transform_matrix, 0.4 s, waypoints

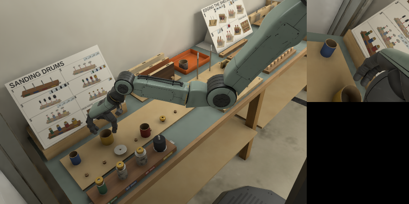R 601 429 83, 1 1 -100, 77 64 1, 61, tips 19 16 149, 31 96 150, 8 97 150, -13 49 79. Base. Camera -126 736 815, 60 -49 -63, -68 -72 -9
matrix: -0.637 0.771 0.011 0.601 0.771 0.637 0.006 0.429 -0.002 0.012 -1.000 0.083; gripper: 0.061; thumb: 0.019 0.016 0.149; index: 0.031 0.096 0.150; middle: 0.008 0.097 0.150; ring: -0.013 0.049 0.079
base: 0.000 0.000 0.000

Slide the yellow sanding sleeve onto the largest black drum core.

matrix: -0.637 0.771 0.012 0.601 0.771 0.637 0.006 0.429 -0.003 0.013 -1.000 0.047; gripper: 0.062; middle: 0.008 0.095 0.150; ring: -0.013 0.048 0.079
